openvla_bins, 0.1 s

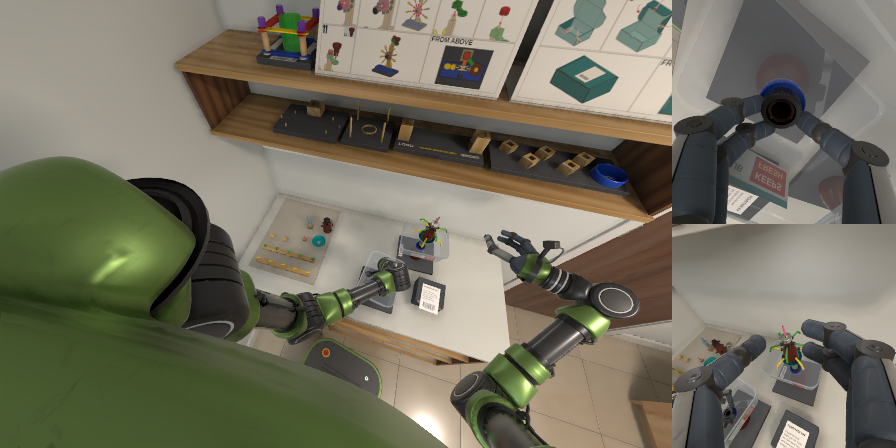R 466 41 648, -19 -58 79, 98 -7 18, 32, tips 0 -25 145, 12 24 147, -12 24 147. L 197 241 967, 1 55 83, -14 -82 55, 22, tips 0 20 144, 12 -25 147, -12 -15 146. Base. Camera 1060, 0 -55 -83

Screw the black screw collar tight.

128 128 128 128 128 128 66 128 128 128 128 128 128 128 128 128 128 128 128 128 138 143 8 128 128 128 128 129 127 128 127 129 128 128 128
